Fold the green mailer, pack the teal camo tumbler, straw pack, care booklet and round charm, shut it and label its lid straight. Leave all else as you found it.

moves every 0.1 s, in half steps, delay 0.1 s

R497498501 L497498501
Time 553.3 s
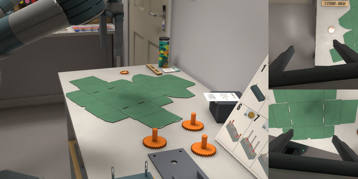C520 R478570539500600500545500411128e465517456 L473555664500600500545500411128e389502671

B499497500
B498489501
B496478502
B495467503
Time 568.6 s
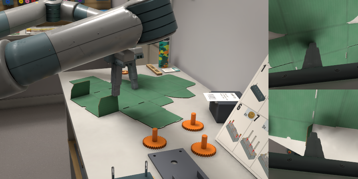C520 R485604516494600508562510422000e507524429 L501622577516597479560474424000e409540609

R624508529492500493500
R622522537
R618534544497500494500
R617542546496500495500e500542564
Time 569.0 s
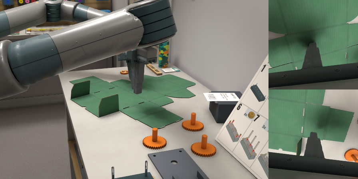C520 R505605521496600503562505422000e507526433 L501622577516597480560474424000e409540609

R616546547496500495500e496544571
R615546549e492544578
R615548549497500494500e489554584
R609544546e486552586
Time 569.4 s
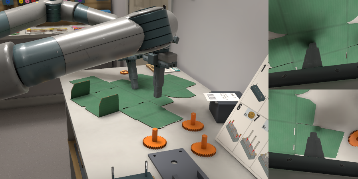C520 R524612528498600501562502422000e507533444 L501622577516597480560474424000e409540609

R578534533e489546567
R543518518e493526537
hold
hold
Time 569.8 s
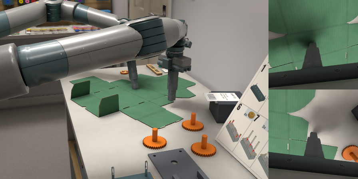C520 R536617534499600500562500422000e505540455 L501622577516597479560474424000e409540609

hold
R501526505
R500548512
R495550518
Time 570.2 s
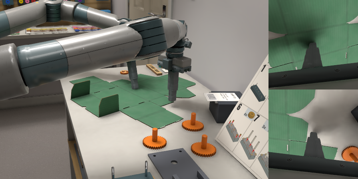C520 R536618534500600500562500422000e505540455 L501622577516597480560474424000e409540609

R489526519
R488496516
R489474512
R489458512
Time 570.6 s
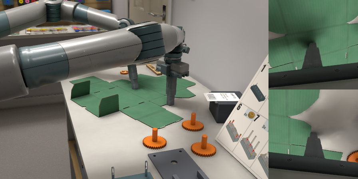C520 R535622537500600500562500422000e505543458 L501622577516597480560474424000e409540609

R486448517
R479446525
R472448533
R467454539
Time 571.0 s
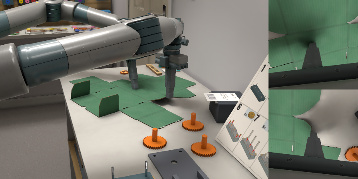C520 R534615538501600499562499421000e504540459 L501622577516597480560474424000e409540609

R464466544
R463480545
R461494549
R461510549508498507500
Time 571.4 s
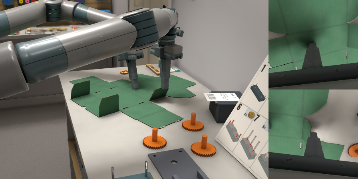C520 R529608545501600500562499421000e501536464 L501622577516597480560474424000e409540609

R462516547513500510500
R464522544521500516500
R464532544526500519500
R468540539527500522500
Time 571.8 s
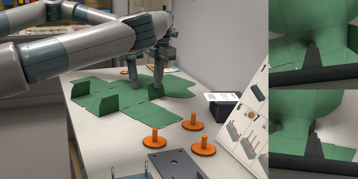C520 R522611553495600507562508422000e500539467 L501622577516597479560474424000e409540609

R471546534526500519500e516552479
R478544527517500514500e508544491
R486540517e502532501 L498508503
R490534510 L493480512502500501500
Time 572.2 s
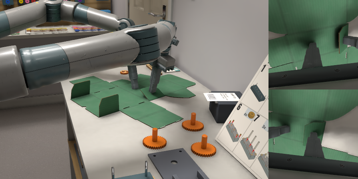C520 R518619558484597519560525424000e502547464 L501622577516597479560474424000e409540609

R494528506502500501500 L481454529505500503500
R497520501 L457452559511500509500e471466511
L433464586516500512500e460464518
L414490607521500516500
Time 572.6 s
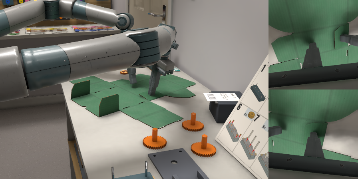C520 R518621559484597520560526424000e502548464 L498617583514598483560478423000e407537610

L408500618522500517500
L405504618522500517500
R497514498 L411504613522500517500e456486521
L434502580515500513500
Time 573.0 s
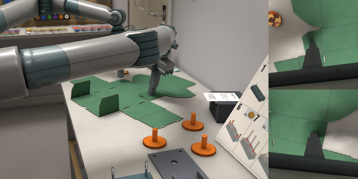C520 R518621559484597520560526424000e502549464 L483617602505600494562493422000e397533614

hold
hold
L496500502
hold
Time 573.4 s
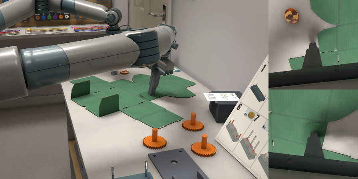C520 R518621559484597520560526424000e502549464 L477617610500600500562499421000e393532616

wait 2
L504524498
L507546495500498500500
L511548488
L513526485
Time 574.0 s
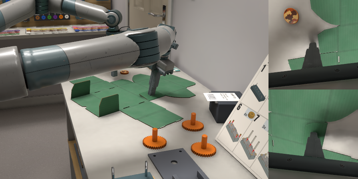C520 R518621559484597520560526424000e502549464 L477620610500600500562500422000e394533616

L512494484
L511472485
L510458487
L514448480
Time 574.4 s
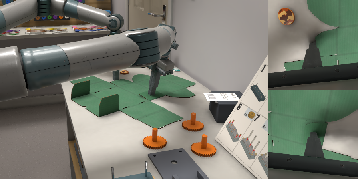C520 R518621559484597520560526424000e502549464 L479621608500600500563500422000e396534615

L520446472e519476483
L525446464e524472479
L531454458
L535464455
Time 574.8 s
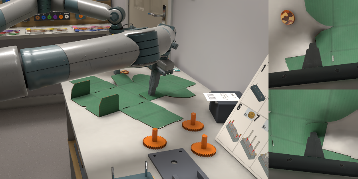C520 R518621559484597520560525424000e502549464 L480614606499600500563501422000e397530613

L537478452
L538494450
L538510450492502493500
L538526450487502490500
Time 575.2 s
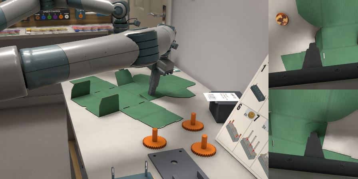C520 R518621559485597520560526424000e502549465 L486607599500600500563500422000e402527610

L537542452479502484500
L537536455475500479500e496544516
L531538458473500478500e485546522
L528542463475500479500e489548519
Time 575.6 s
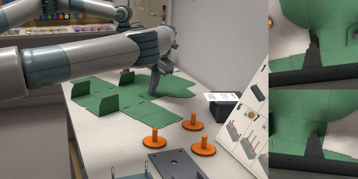C520 R518621559484597521560526424000e502549464 L492612591507599491562489422000e404532610

L520544472483500486500
R500508496498500499500 L514540480
R511472485493500496500 L510534487
R524432470487500490540 L505528491498500499500
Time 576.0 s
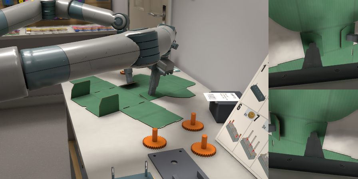C520 R518621559484597520560526424000e502549464 L496619586516597480560475424000e402539613

R531400453483502486540 L503518495
R529392445481508485540
R507420447483520490533
R486452453489532496500
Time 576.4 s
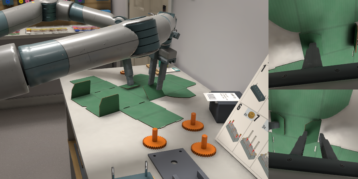C520 R521609554491599513561516422040e501540464 L496621586517596479560473425000e402540613

R465476457494542499500e509460457
R457486459497546501500e511464453
R452488459499548502500e510466450
R451490461500550504500e508468454 L497506498502500501500
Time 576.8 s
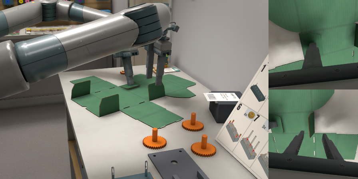C520 R518603547495599509544510411060e502531457 L496621586517596479560474425000e402540613

R450492462500550504500e507472456 L486472513506500506500
R451492461500550504500 L473430528513500510540
R448490461500550504500 L464398539518504513540
R445488459500550504500 L458390538521508512540e489430487
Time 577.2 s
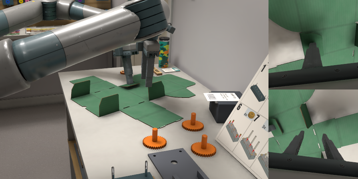C520 R509602540496599510513511401060e504524447 L495616589513598483561479424015e401534612

R447490460501550503500 L464418514518520505530e490446490
R448494461500550504540 L474450490511530497500
R450496462500550504540 L481474469508540491500
R448498461498550503540 L484486459502546488500
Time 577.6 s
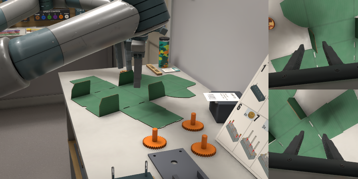C520 R502600535498599512489511401070e504520442 L489604591510599491554487417060e399527612

R447500460499548502512e492468477 L485488454502548485500
R445504459499548502500e491468479 L486488453502548485500
R445506459501550503500e490470481 L486490453502548485500
R444510457500550504500e490472481 L486490453502548485500
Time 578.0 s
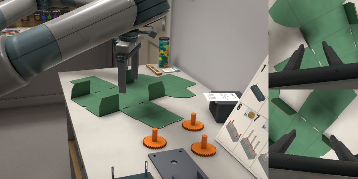C520 R492600528500599511459510410112e502513437 L487601584516598489527485405060e394527614

R446510458500550504500 L486490453502548485500
R443510458500550504500 L487490451502548485500
R443510458500550504500 L487490451502548485500
R447510460499546502500 L489494450502548485540e492510507
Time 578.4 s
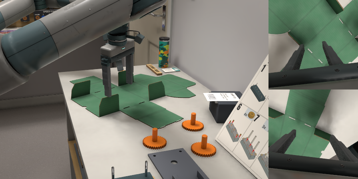C520 R484602521501599512435510425112e500508434 L485600576520597485499485401060e391529616

R461506471499534502500 L496500450500548484540
L503508446500548484540
L513520445502548485528
L521528443502548485500
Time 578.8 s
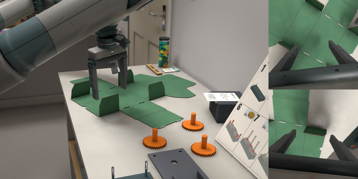C520 R478603517503599511422509438112e499506433 L484600569524595481474487404106e390530617

R499500497 L527536440502548485500
L531538437500548484500e542538487
L531540437502548485500
L533540438501546482500
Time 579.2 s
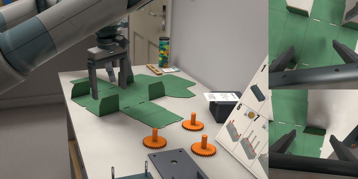C520 R478603517502599511422508438112e499506433 L488606560525593475448491415126e395536616

L533540438503546483500
L531540442502544485500
L522528457501532489500
L512514475499518493500
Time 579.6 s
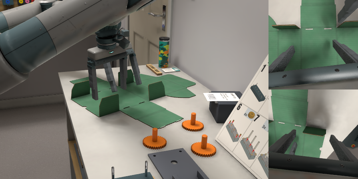C520 R478603517502599511422508438112e499506433 L494612550526591469427498432126e402542613

hold
hold
hold
hold
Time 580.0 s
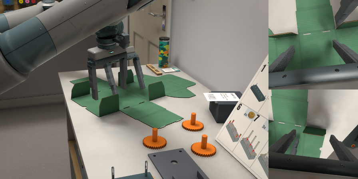C520 R478603517502599511422508438112e499506433 L495614547526591467422500438126e404545612

hold
hold
L496498500
hold
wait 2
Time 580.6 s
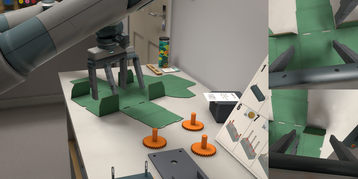C520 R478603517502599511422508438112e499506433 L495614547526590467422500437126e404545613

hold
R498486499503484499500 L500460500501486505500e505466491
R499474502504468498460 L498424503501470510460
R504468509506456497460 L497402510502458513460
R511470518506452497460 L491410520503454515460
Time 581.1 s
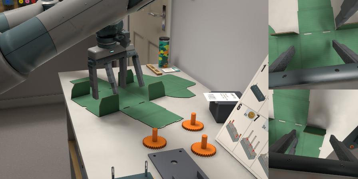C520 R478601517502599512428510431086e499506431 L495608548527591469428498431094e404537611

R522480533506452497460 L489438540503452515460
R531488547505450499460e512530519 L485464558503452515460
R537494556505450496467 L481486570501452514460
R541496562505450496500 L477496577501454514460e473480510
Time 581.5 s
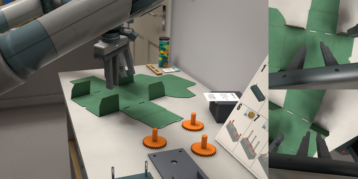C520 R481598521500599515447513416021e501509432 L494598553526594477447494416046e402531611

R542496563506452497500 L476498578501454514471
R542498563506452497500 L476498578503454515500
R543500561506452497500 L476500578503452515500
R542500563507450495500 L477498577503452515500
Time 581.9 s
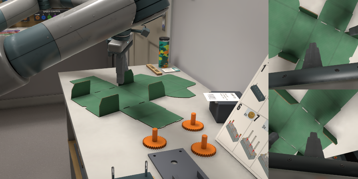C520 R488598532497598517472516405000e503515437 L490598566523596484471491405000e397528613

R544498564507450495500 L476500578503452515500e486488504
R542498563507450495500 L477498577503452515500e488484500
R543498561506452497500 L476498578503452515500
R543498561506452497500 L475498576503452515500
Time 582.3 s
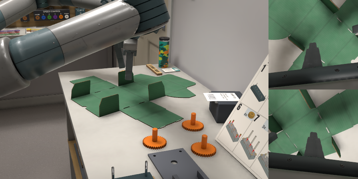C520 R495598543493598520500520402000e504522445 L487598579519598490499490400000e394526614

R543498561506452497500 L474498577503454515500
R543498561507450495500 L475498576503454515500
R543498561507450495500 L475498576503454515500
R542498560507450495500 L475498576503452515500
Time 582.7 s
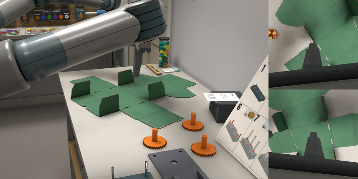C520 R502598553489597520527522406000e503529454 L483598592512599495526492404000e392524614

R542502560506452497500 L475498576504452514500e506496497
R538514554506456497500 L475504573504454514500e506498497
R529542542506466497500 L478526559502462513500e510510499
R518576524504478498500 L484554544501472510500e515526502
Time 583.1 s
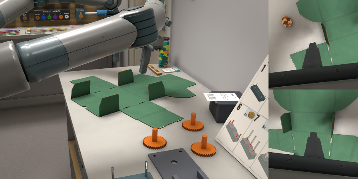C520 R510599564484597520554525420000e498537469 L479599606504600499554497416000e391524615

R510608510 L491590525501482505500
R505624503501496498500 L497614510
R503608499 L501614498
R498578499 L504596493
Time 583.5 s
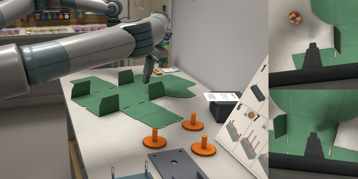C520 R512614567484597520560526424000e499545471 L477611610500600499562499422000e393529616

R499542497 L508558486e524530495
Re497512505 L509526480
R498514496 L511494481
L511474485
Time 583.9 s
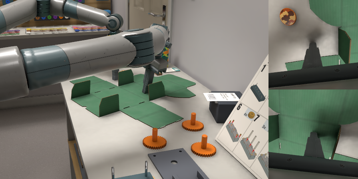C520 R512622567484597520560526424000e499550471 L478623609500600500562499422000e395535616

L510456487
L512448484
L517446478
L521448471
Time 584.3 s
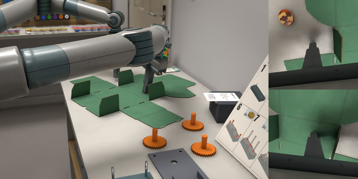C520 R512622567484597520560526424000e499550471 L480618607501600500562499422000e396533615

L526454466
L528462463
L530474460e539486472
L532486456
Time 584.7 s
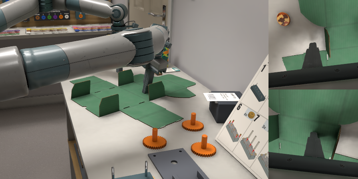C520 R512622567484597521560526424000e499550471 L484610602501600500562499422000e400529612

L535500455495500497500
L534510457489500491500
L522512469489500491500
L513506482
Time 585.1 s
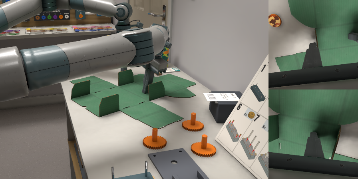C520 R512622567484597521560526424000e499550471 L489610595502600498562497422000e404529609

hold
hold
hold
hold
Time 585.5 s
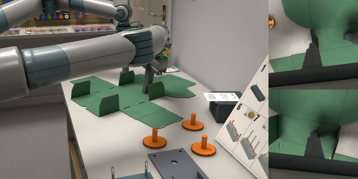C520 R512622567484597521560526424000e499550471 L491611593504600494562493422000e404530609

L511512485491500492500
L520524472483500486500
L528538463476500482500
L528544463476500482500
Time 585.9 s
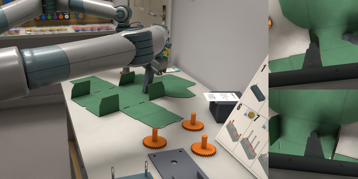C520 R512622567484597521560526424000e499550471 L493613591509599489562486422000e403534611

L521544471483500486500e498542512
R498506496 L514540480
R498468496 L508532486
R498424496500500500540 L503528490
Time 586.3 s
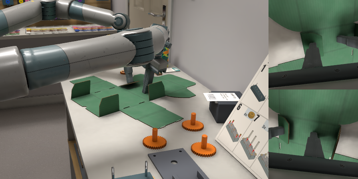C520 R512622567484597520560526424000e499550471 L496619587516597480560475424000e402539613

R495388493500504500540 L501518494
R493380484500508500540
R487412470496522502520
R482448455496534502500 L500512496499500502500
